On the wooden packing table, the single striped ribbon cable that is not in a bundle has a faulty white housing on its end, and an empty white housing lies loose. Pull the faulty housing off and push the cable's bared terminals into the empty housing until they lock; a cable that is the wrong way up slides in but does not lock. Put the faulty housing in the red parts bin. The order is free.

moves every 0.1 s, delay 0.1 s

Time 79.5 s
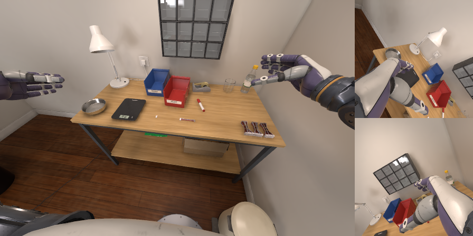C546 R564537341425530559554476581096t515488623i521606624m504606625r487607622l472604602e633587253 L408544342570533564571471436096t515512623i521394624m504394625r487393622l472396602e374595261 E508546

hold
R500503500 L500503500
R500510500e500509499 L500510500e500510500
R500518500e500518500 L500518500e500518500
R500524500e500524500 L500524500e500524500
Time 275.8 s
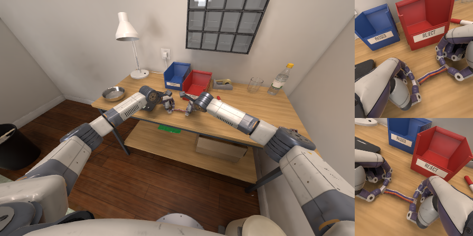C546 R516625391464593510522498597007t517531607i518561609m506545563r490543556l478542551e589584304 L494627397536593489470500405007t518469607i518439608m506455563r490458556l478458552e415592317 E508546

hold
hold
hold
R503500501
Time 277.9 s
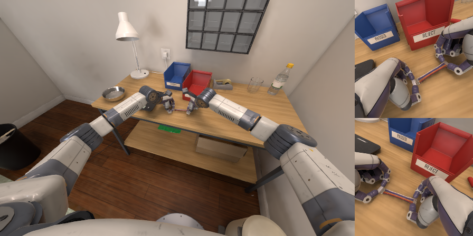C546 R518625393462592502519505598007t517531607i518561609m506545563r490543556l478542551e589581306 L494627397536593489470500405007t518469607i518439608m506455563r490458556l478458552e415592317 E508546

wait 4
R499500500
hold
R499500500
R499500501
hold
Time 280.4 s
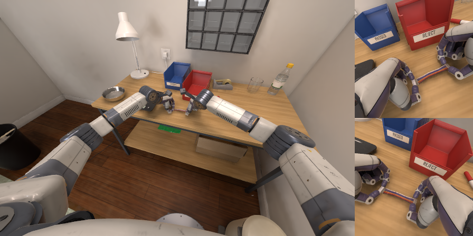C546 R517625391462592505527506596007t517531607i518561608m506545563r490543556l478542551e588582306 L494627397536593489470500405007t518469607i518439608m506455563r490458556l478458552e415592317 E508546

R501502501500501500500
hold
R500501499499502500500t502508495i502491495
R499501498499503500500t502510495i502489495
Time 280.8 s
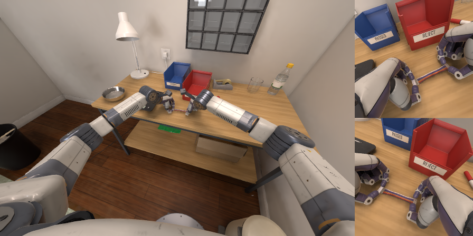C546 R517625391462592505527506596007t517531607i518561609m506545563r490543556l478542551e588582305 L494627397536593489470500405007t518469607i518439608m506455563r490458556l478458552e415592317 E508546

R498501498500503500500t502511494i502488494
Rt502513493i502487493
R498501500500500500500t502514492i503486492
R498501501500499500500t502510494i502489494r500500499
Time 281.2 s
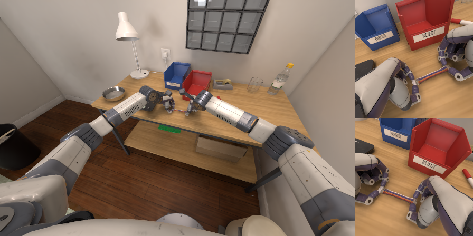C546 R517626390462592506530506595007t517531607i518561609m506545563r490543556l478542551e588582305 L494627397536593489470500405007t518469607i518439608m506455563r490458556l478458552e415592317 E508546

R498501501t502511494
R499501501500499500500t501507496i501492496m500500499
hold
Ri501493496
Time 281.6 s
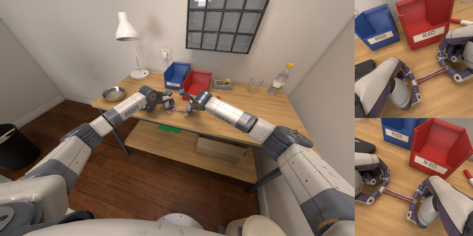C546 R516626391462592506529506596007t517531607i518561609m506545563r490543556l478542551e587582306 L494627397536593489470500405007t518469607i518439608m506455563r490458556l478458552e415592317 E508546

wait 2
R500502501500500497500m500500501
R500503501501500494500
R500504500501500493500i502492496
R500504500501500494500t502509495i502490495
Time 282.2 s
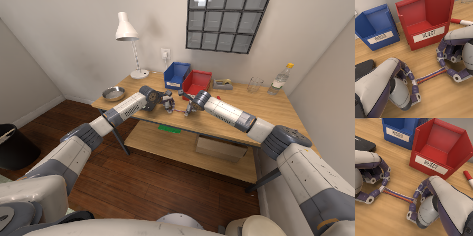C546 R516626391464593506529505596007t517531607i518561608m506545562r490543556l478542551e586582306 L494627397536593489470500405007t518469607i518439608m506455563r490458556l478458552e415592317 E508546

R500502501501500496500t502508495i502491496
Rt501507496i501493497
Rt501509495i501491496
Rt501510494i501490495
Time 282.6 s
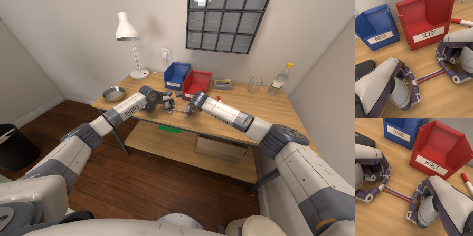C546 R516627391471595508529501596007t518531607i518561608m506545563r490543556l478542551e585582307 L494627397536593489470500405007t518469607i518439608m506455563r490458556l478458552e415592317 E508546

Rt502512494i502488494
Rt501506497i501494497 L500502500t499494497i501507497
R500501500t501500500i501500500 L500501500t499500500i500501500
Rt500498500i500502500 L500500501t500502500i500498500
Rt500495501i500505500 Lt500505501i499496500
Rt499493501i499508500m500499503r500499502l500499501 Lt500507500i499492499m500501503r500501502l500501501
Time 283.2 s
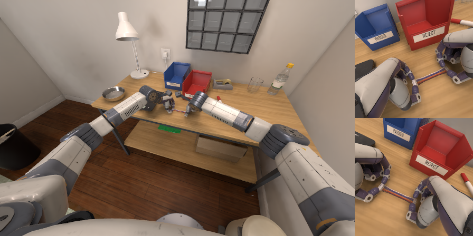C546 R516627391471595508529501596008t518530607i519562608m506545563r490543556l478542551e585581307 L494627397536593489470500405009t518470607i518438608m506455563r490458556l478458552e415591317 E508546

Rt499493501i498508500m500499506r500497503l501498505 Lm500502506r500501504
Rt499495500i499504499r500499505l501499503 Lt499505500i499497500m500502508l501503504
R500500500500500501500t498497499i499500500m500500506r500499503l501498505 Lt499500500m500501507r500501507
R499497500502499506500i500499500m500500505r500501505l501499504 L498498500500498500500t499498500i500501500m500500505l500501505
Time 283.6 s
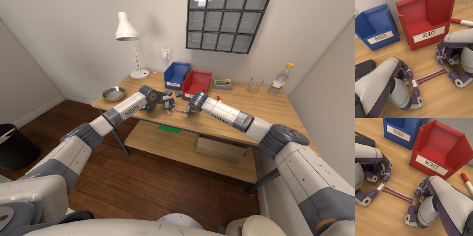C546 R516627391471595507529501596018t518524607i517569608m506544568r490541560l478540555e585581307 L494627397536593489470500405018t517477607i517431608m506457570r490459560l479460554e415591317 E508546

R498494501504498511500t500504499i501495500m500499505r500499506l501499505 L495497501500496500500t499499499i500501499r500501505l500500505
R492493502504499509500i501495500e506501497 L491497502500494500500t500498499l500500503
R487494503i500495500e494498503 L490499502500492500500m500500501l500500502
R483496504t501503500i500495500 L492501501500489500500
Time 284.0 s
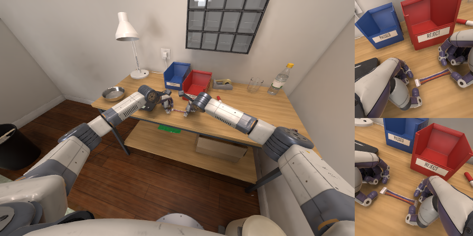C546 R514625391461591511527500596013t517526606i518564608m506543574r490540566l479539560e588583305 L492626398537593491476500403015t517475606i517432607m506457574r491460566l479461559e414591317 E508546

R485501504t500503500i500495500 L494503500500487500500t501496500i501504500
R489503503t500503500i501495500 L498502500500491500500
R493503503t500503500i501495500 L499501500t501496500i501504500
R494503502t500504500i501495500 L500501500i500504500
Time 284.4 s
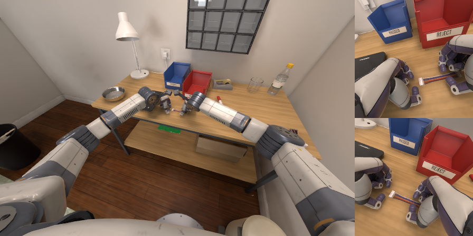C546 R509625393461591511528500596006t517530606i518559608m506543574r490540566l479539560e583583307 L490627398538593496490500401010t517471606i518435607m506457574r490460566l478461560e412593315 E508546

R496504501t500504500i500495500 Lt500498500i500504500
R499504500t500504500i500495499 Lt500498500i500504500
R500504500t500504500 Lt500497500i501504500
R500505500t500504500i500497500 Lt500497500i501504500
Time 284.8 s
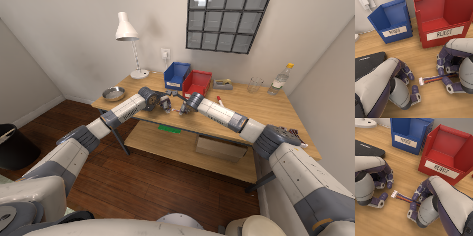C546 R507627393461591511528500596000t517535606i519553608m506543574r490540566l479539560e581584307 L490627398538593496490500401005t518468606i518440607m506457574r490460566l478461560e413593315 E508546

R500505500t500504500 Lt500497500i500504500
R500505500i500499500 Lt500497500i500504500
Rt500503501 Lt500497500i500504500
R500501500t500503501 Lt500497500i501505500
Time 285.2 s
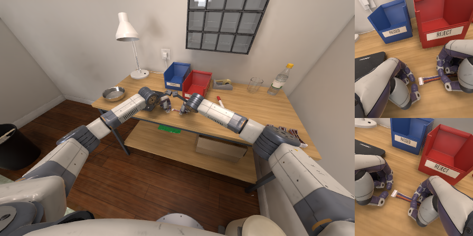C546 R507627394461591511528500596000t518539606i519551608m507543574r490540566l479539560e581584307 L490627398538593496490500401000t518465606i519444608m506457574r490460566l478461560e413593315 E508546

R502496499t500503500 Lt500497500
R510493498t499499500 Lt500497500
R518491495t501508494i502491494m500500499r500500499l500500498 Lt500496500i500501500
R526494493t503517488i504483487m500500497r500500497l500500497e525495493 Lt500496500
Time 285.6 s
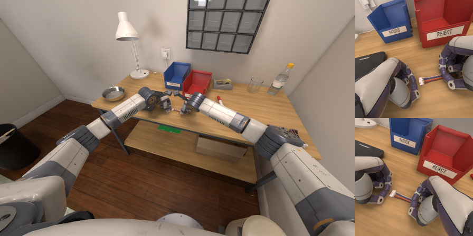C546 R510626392461591511528500596000t517539606i519552608m507543574r490540566l479539560e582584306 L490627398538593496490500401000t518462606i520448608m506457574r490460566l478461560e413593315 E508546

R527499492t504523483i505479482 Lt500496500
R523503494498502496500i505480484m500500497r500500497l501500497 Lt500498498i500503498m500500499r500500499l501500499
R516506495497505493500m500500497r500500497 Lm500500497r500500497l501500498
R506506497m500500497l501501498 Ll501500497
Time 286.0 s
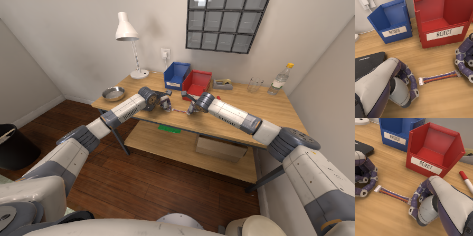C546 R519625390464593511530500596000t518541606i519550607m507543571r490540562l479539556e591582304 L490627398538593496490500401000t517460607i519448608m506457574r491460566l479461559e412593315 E508546

R501506498t503520487i504483487m500500497r500500497l500500498 Lm500500497r500500497
Rt502515490i503488491m500500497l500500498 Lm500500497l500499498
R500502500t501509493i502492494m500500497r500501497l500500498 Lr499499498
Rt501504496i501497497m500500497r500501497l500501498 Ll500499499
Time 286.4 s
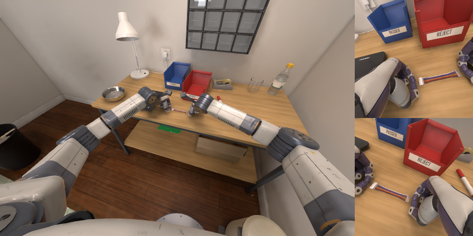C546 R521627389467594511532500595000t517541606i519550607m507543567r490540559l479540554e591583304 L490627398538593496490500401000t517460606i519449607m507457570r491460562l479460556e412593315 E508546

Rt500500499i500501500m500500497l500501498 Lm500500499l500500499
Rm500501498r499501498 Lr500499499
R499501501500501500500m500501500r499502500l500501500 L501501500
R497502501m500501502r500501502l500500502 L502502500
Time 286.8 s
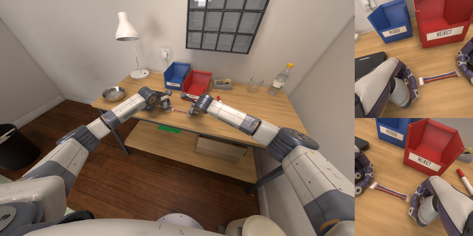C546 R521627389467594511532501595000t517540606i519552608m507544563r490541557l478541552e591583304 L490627398538593496490500401000t517460606i519449607m507457569r490459561l479460555e413593315 E508546

R495503501m500500503r500500503 L503503500500501500500
R496503501t501504497i501496497m500500503r500499503l501499502 L504503499
R496503501t502511493i503490493 L504503499
R497503501t503518488i504484488m499500500r500500499 L504503499
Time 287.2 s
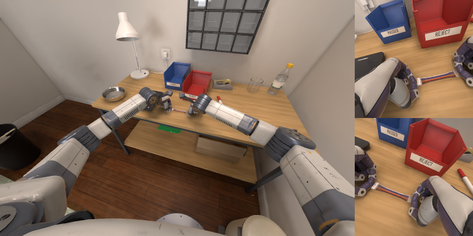C546 R519628390467594511533500594000t517540605i520552607m507544567r490541560l479540554e589583305 L491628398538593496489500401000t517460606i519449607m507457569r490459561l479460555e413593315 E508546

R497503501t504522485i505481485m500500498r500501498l500501498 L503503499t501495497i501505497
R497503501t504522485i505481486m500500497r500501497 L504503499t502491495i502509495m500499498r500500499l500499499
R496503501i505480485 L505503499t502489495i502510494m500500497r500499497l500499498
R494504502500500500500t504522484m500501498r500501498l500501498 L507503499m500500497
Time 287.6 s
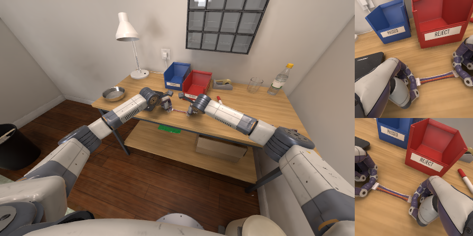C546 R519628390467594511533500594000t517541605i519551606m507544565r490542558l478541552e588583305 L491628398537593496489500401000t517460605i519450606m507456567r490459560l478460554e414593316 E508546

R493504502t504523484 L508504498m500500497r500499497l500499498
R492504502 L509504498r500499498l500499498
R491504502t504520485i505482486m500500498r500501498 L510504497m500499498
R490504502t503516489i504485490m500501497l500501498 L511504497r500499499
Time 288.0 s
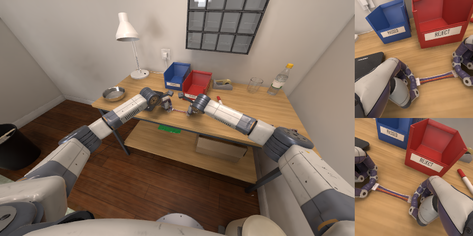C546 R519628391468594512534500594000t517541605i519551607m507545563r490543556l478542551e588583305 L492628398537593496490500401000t517459606i520449607m507456564r490457557l478458552e414593316 E508546

Rt502512492i503489493r500501498 Lm500499499
R489504501t501507496i501494497m500501497r499501498 L512504497
Rt501502498i501498499r499501498l500501498
Rt500499500i500500501m500499501r499500500l500500501
Rm500498504r500499503l501498503
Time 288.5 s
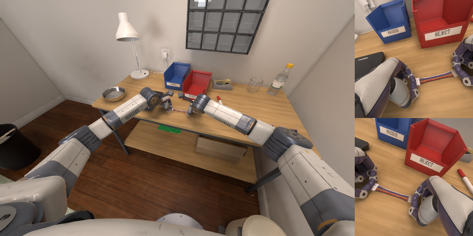C546 R519628391468594512534500594000t517541604i520551606m507546559r490544553l477543548e588583305 L492628398537593496490500400000t517459605i520449607m507455563r490457556l478458551e414593316 E508546

R490503500t501508496i501493497m500498506r500498505l501497505 L511504497
R495502498t503516489i504486490m500499505 L506502499500501500500
R501499497t504520485i505482486m500500502r500500501l501500501 L500500500
R505495497t503518487i504484488m500501498r500501498l500501498 L495496501
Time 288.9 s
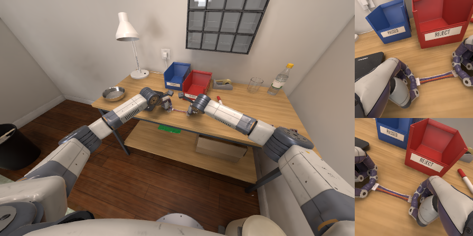C546 R519628390467594511533500594000t518541604i519551605m507544565r490542558l478540553e588583305 L492628398537593496490500401000t517459606i520449607m507455563r490457556l478458551e414593315 E508546

R509489497t503515489i504486490m500500498l500500499 L491490503
R512477498t501505498i502496499m500499500r500499500l501499501e512486500 L489476504t501499501i500501501m500501502r500501501l501501501
R513466499t497484508i498518508m500498504r500498504l501498503 L489465506t498516508i497482508m500501506r500501504l500501503
R516461503t497469510i496533510m499499509r500499506l501499506 L488461511t496527510i496469509m500502508r500504507l501503506
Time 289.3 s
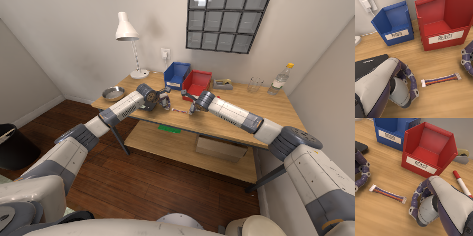C546 R522622389467594511533500594000t518541605i521551606m507544564r490542557l478540552e592581304 L488621399537593496489500401000t517460607i519449608m507455564r490457557l478459552e412591315 E508546

R519463507t496468509i495535509m499500509r500499505l500499504 L488464516t496526507i496469507m499501509r500502507l501502506e500479510
R520469509t499479503i496521503 L489469518t498517502
R518475509t500491501m500501503r500500502l500500502 L490475517t499509500i499493500r500500502l500500502
R514482507t500497500i499501500r500500502 L493482513t500504500r500500502l500500502
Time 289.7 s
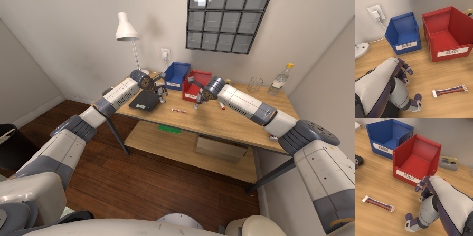C546 R530608391467594511533500594041t514509615i516587617m506543573r490540563l478539557e596574304 L484608405537593496489500401036t514487615i515416617m506457574r490460564l479461558e412584319 E508546

R510488506i500499500r500500502 L495487509t501502500
R505494503t500501500r500500502l501500502 L498493505
hold
R500500500i500499500r500500501
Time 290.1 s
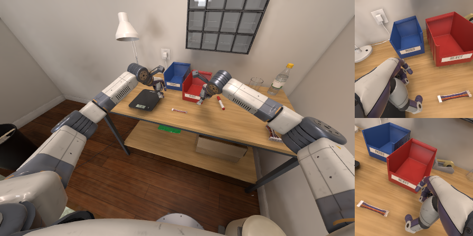C546 R533603393467594511533500594043t514508615i515586616m506544574r490541565l479539559e598571304 L482603408537593496489500401039t515490615i515416617m506457574r490460566l479461560e413580321 E508546

hold
Ri500499500
R504498489500502498500t502511492i501487491 L498498494501500501500
R512493471500506495500t502513491e518495491 L495494484504501503500
R519489455500509493500t502512493i501489493e526492486 L493490475506501504500
R522486449500510492500t501507497i501493498e528489484 L493488471507501504500
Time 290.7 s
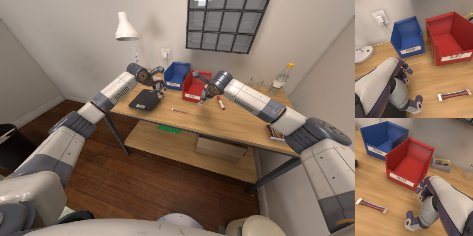C546 R535602388471595512536499593027t516517609i516575610m506544574r490541566l479539560e601570302 L481602406536593498489502401039t515490615i515416617m506457574r490460566l479461560e411580320 E508546

R522488449499510492500t501509499 L493488471507501504500
R523491450499511492500i501495500 L493489472506501504500
R525494451498512492500t500502500i500499500 L493490473506501504500
R527496451498513493500t500500499i501493498m500500499r500500499l500500499 L494490472506501504500
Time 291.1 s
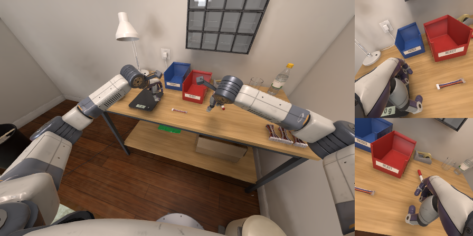C546 R544598368483597516549494587014t517527606i517568608m506544574r490541566l479539560e611567296 L478597395530595507487511401039t515490615i515416617m506457574r490460566l479461560e401581314 E508546

R528499452498514493500t500499500i500497500m500499500r500499500 L494491471506501505500
R529501452497515494500t500501500i500499500m500500501e517490486 L494490471506501505500e483493488
R529503453497515494500t501508497i501493497m500500499r500500499l500500499e518477486 L495491471506501505500e483493488
R531504454497516494500t500501500i500499500m500501500r500501500l500500501e518470485 L496492471506501505500
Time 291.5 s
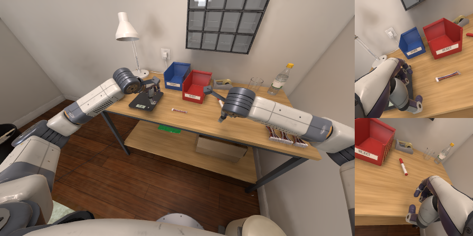C546 R556597349495599516564491576011t517528606i518564607m506543574r490540566l479539559e618566290 L475593384524596516485520403039t515490615i515416617m506457574r490460566l479461560e393579309 E508546

R531505454497516494500t501505498i501495498m500500499r500501499l500500499e516469485 L496493470505501505500
R532506455497517495500t500497502i499504502m500500501r500500501l500500501e515469484 L497493470505500506500e494497494
R532507456497517495500e513468483 L497494470505500506500e492497493
R533507457497517495500e511465483 L498494470506500506500e491496493
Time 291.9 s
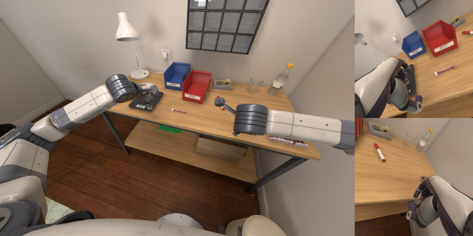C546 R569599330505599514578488561005t518532605i518561606m506543573r490541565l478539559e625554283 L473590372517596524483526405039t515490615i515416617m506457574r490460566l479461560e388578305 E508546

R530506461497516495500e507467485 L498495472505500505500
R527505467497514496500e506473485 L498496475504500505500
R520504475497511497500e505480489 L499497481503500504500
R513502480498507498500e501483493 L499498487502500503500
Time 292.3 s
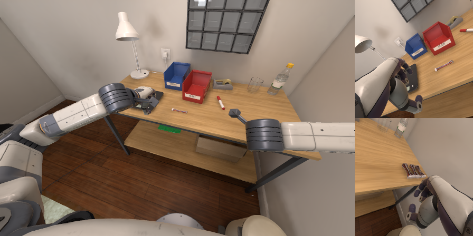C546 R581601314513599509589484543010t518529607i518565608m506543574r490540566l478539560e629542276 L472588361510595531481532407039t515490615i515416617m506457574r490460566l479461560e385576302 E508546

R506501487e498487497 L499499492501500502500
R502500493
L500499499
L501499500500500500500
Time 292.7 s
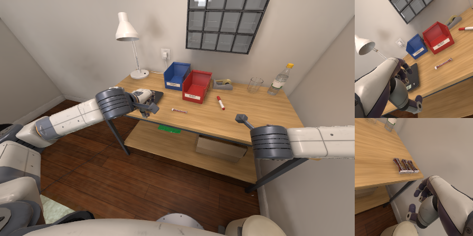C546 R585602308516599507591483538010t518529607i518565608m506543574r490540566l478539560e630537274 L471587357507594533480534408039t515490615i515416617m506457574r490460566l479461560e385576302 E508546

hold
hold
B500500507
B500500518
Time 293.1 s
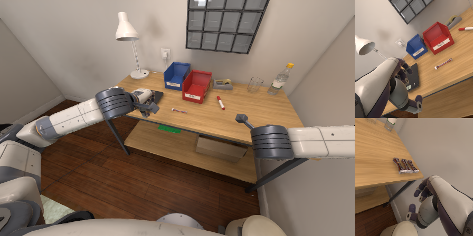C546 R585602308516599506591483538010t518529607i518565608m506543574r490540566l478539560e630537274 L472587357507594533480534408039t515490615i515416617m506457574r490460566l479461560e385576302 E508546

B500500531
B500500543
B500500554
B500500562
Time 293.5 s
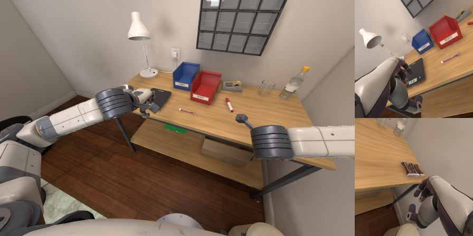C546 R584602308516599506591483538010t518529607i518565608m506543574r490540566l478539560e628537276 L472587357507594533480534408039t515490615i515416617m506457574r490460566l479461560e383576300 E508546

B500500569
B500500573
B500500574
B500500573
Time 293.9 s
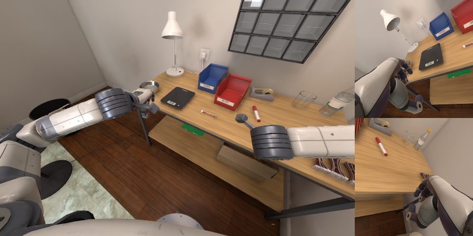C546 R585602308516599506591483538010t518529607i518565608m506543574r490540566l478539560e630537274 L472587357507594533480534408039t515490615i515416617m506457574r490460566l479461560e385576302 E508546

R500500500 L500500500 B500500571
B500500566
B500500559
B500500550
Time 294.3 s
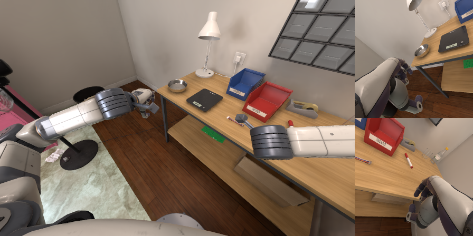C546 R585602308516599506591483538010t518529607i518565608m506543574r490540566l478539560e630537274 L472587357507594533480534408039t515490615i515416617m506457574r490460566l479461560e385576302 E508546

B500500539
B500500527
B500500514
hold
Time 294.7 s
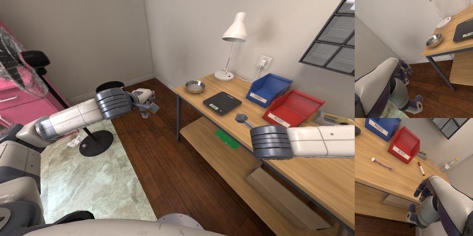C546 R585602308516599506591483538010t518529607i518565608m506543574r490540566l478539560e630537274 L472587357507594533480534408039t515490615i515416617m506457574r490460566l479461560e385576302 E508546

hold
hold
hold
hold
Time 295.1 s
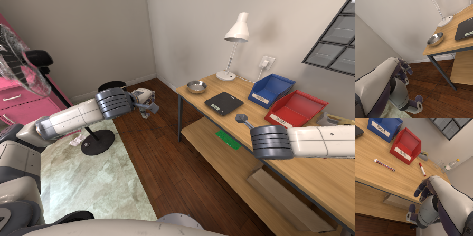C546 R584602308516599506591483538010t518529607i518565608m506543574r490540566l478539560e630537274 L472587357507594533480534408039t515490615i515416617m506457574r490460566l479461560e385576302 E508546

E494501
E476502
E449505
E418508
E389512
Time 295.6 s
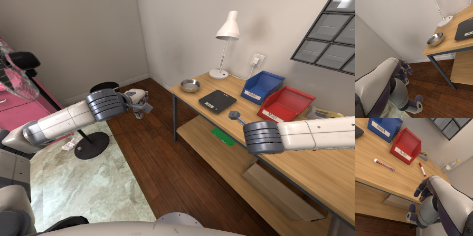C546 R580602313515599507589483543010t518529607i518565608m506543574r490540566l478539560e627537281 L465587355505594534485534407039t515490615i515416617m506457574r490460566l479461560e381576295 E505546

E365514
E349516
E341517
E341517
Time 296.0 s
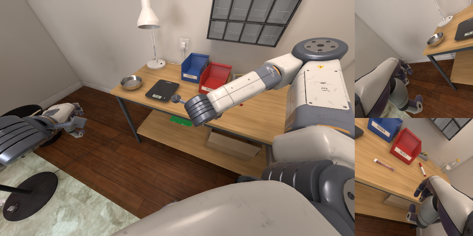C549 R534601341510599514558483580010t518529607i518565608m506543574r490540566l478539560e591536335 L413586324489594532530534411039t515490615i515416617m506457574r490460566l479461560e367575233 E477549

E350515
E367513
E391511
E422508
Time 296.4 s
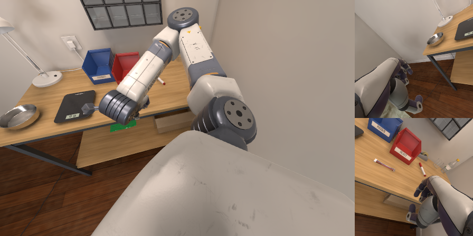C553 R453600336498599517488483598010t518529607i518565608m506543574r490540566l478539560e498535370 L376585240470594516583534456039t515490615i515416617m506457574r490460566l479461560e405574142 E434553

E454505
hold
hold
hold
